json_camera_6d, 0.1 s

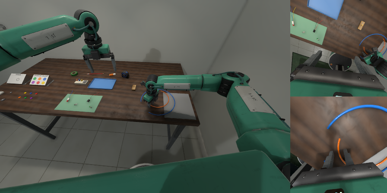R 41 58 712, 0 67 74, 63 -58 52, 33. L -226 -148 528, 0 68 74, 99 -9 9, 110. Camera 1381, 0 -67 -74
{"right": {"position": [0.041, 0.058, 0.712], "rotation": [-0.778, -0.462, 0.425, 0.628, -0.575, 0.524], "gripper": 0.033}, "left": {"position": [-0.226, -0.148, 0.528], "rotation": [-0.124, -0.731, 0.671, 0.992, -0.091, 0.085], "gripper": 0.110}}

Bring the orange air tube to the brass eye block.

{"right": {"position": [0.041, 0.062, 0.716], "rotation": [-0.776, -0.463, 0.428, 0.631, -0.573, 0.524], "gripper": 0.033}, "left": {"position": [-0.226, -0.148, 0.528], "rotation": [-0.124, -0.732, 0.670, 0.992, -0.091, 0.085], "gripper": 0.110}}
